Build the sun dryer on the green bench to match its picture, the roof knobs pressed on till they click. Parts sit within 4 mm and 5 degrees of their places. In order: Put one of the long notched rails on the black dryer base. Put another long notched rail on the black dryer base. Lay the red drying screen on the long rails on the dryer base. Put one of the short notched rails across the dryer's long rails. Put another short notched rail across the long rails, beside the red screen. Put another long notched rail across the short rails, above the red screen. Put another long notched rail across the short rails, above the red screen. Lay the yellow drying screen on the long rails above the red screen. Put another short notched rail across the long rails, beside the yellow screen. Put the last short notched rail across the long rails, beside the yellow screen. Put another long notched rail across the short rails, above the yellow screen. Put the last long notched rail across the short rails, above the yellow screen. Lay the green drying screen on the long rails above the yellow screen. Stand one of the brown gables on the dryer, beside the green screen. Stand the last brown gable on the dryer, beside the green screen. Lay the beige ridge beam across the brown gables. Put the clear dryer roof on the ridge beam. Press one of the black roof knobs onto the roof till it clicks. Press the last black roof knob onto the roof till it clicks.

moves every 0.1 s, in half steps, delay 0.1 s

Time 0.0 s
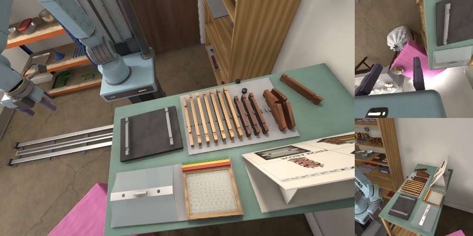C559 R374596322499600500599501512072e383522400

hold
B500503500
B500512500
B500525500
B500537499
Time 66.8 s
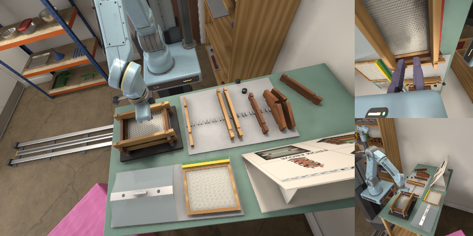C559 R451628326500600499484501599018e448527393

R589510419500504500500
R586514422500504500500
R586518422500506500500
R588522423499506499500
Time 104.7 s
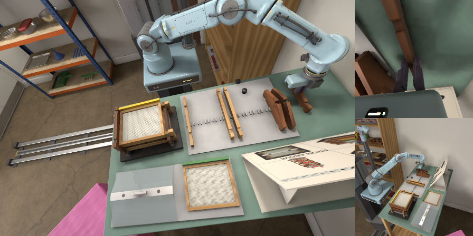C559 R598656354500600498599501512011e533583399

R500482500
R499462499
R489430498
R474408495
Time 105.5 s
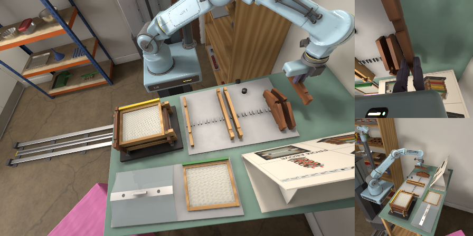C559 R586636351500600498599500512011e523564401

R379470478
R377474476500498500500
R377478476
R377482476
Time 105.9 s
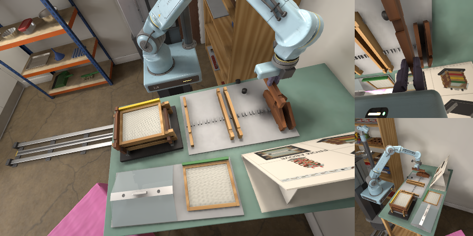C559 R560629346500600498599500514011e508547403

R379484478500498503500
R377484476
R377486476500498500500
R376488475500498500500
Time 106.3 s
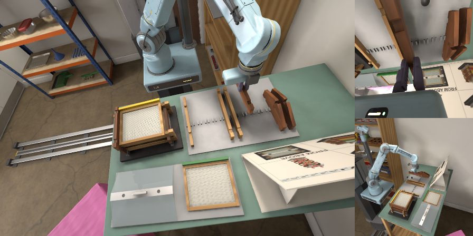C559 R533625341500600498599501515011e493536402

R377490476
R375490477501498501500e446478499
R375492477e450482498
R375492477500498500500e450484495
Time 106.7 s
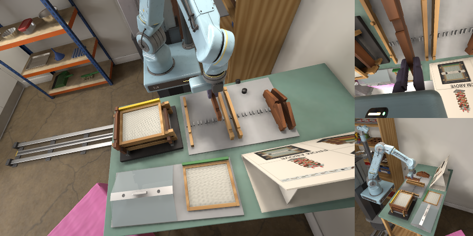C559 R506623336500600499599500516011e479530402

R377494476
R377496476
R384500478
R400502481
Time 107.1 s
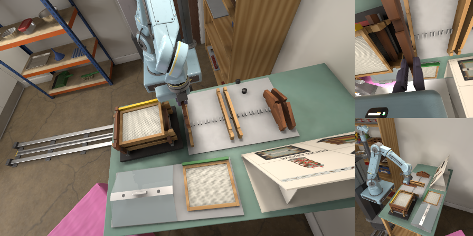C559 R479621330500600499598500517011e468527400

R434510488
R466516493
R489516498
R497510500
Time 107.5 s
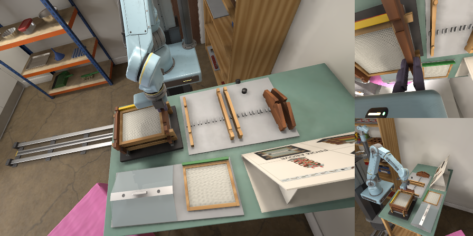C559 R463623328500600499599500517011e464527396

hold
hold
hold
R497506497
R494512497499500501500
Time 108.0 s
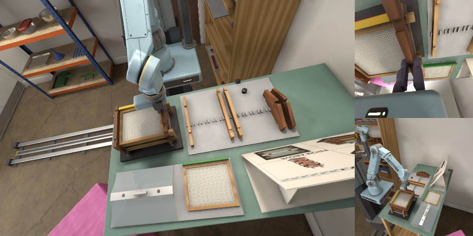C559 R463625328500600499599500517011e464528396

R494514497
R497512500
R499516501
R500520500
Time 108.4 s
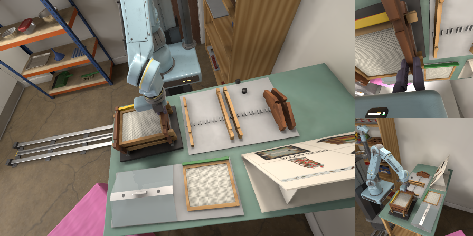C559 R462627327499600498598501517011e465528394

R500520500
R500514500
R500508500
R500504500
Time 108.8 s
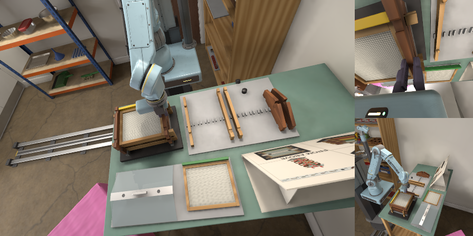C559 R462631327499600499598501517011e465529392

R500502500
R500500500
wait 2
R500500500500500500510
R500500500500500500507
hold
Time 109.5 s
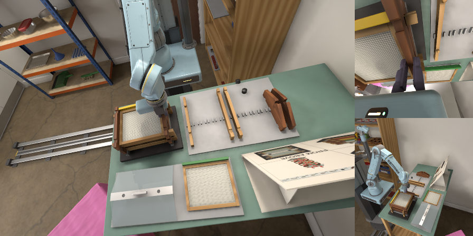C559 R462631327499600499598501517016e465529392

hold
R501498501
R504494501
R506480500
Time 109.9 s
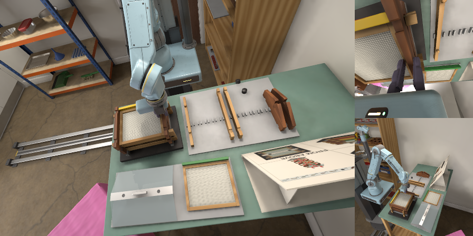C559 R462631327499600499598501517018e465529392

R507456501
R534462507
R581498515
R617530518500502500500
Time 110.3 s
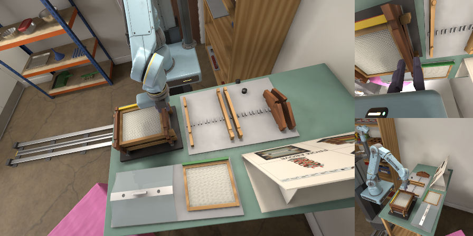C559 R468624328499600498599501517018e465527396

R623542521500504500500e564520496
R621548522501504499500e571524494
R621552522501504499500
R613552520500504500500
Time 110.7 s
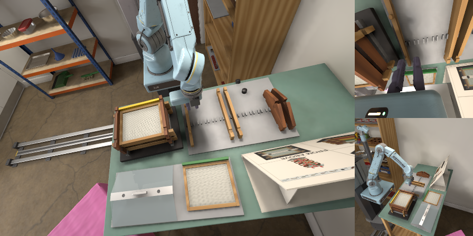C559 R495634333499600499599501515018e477531396

R596548517
R577542514
R548534509
R524522503
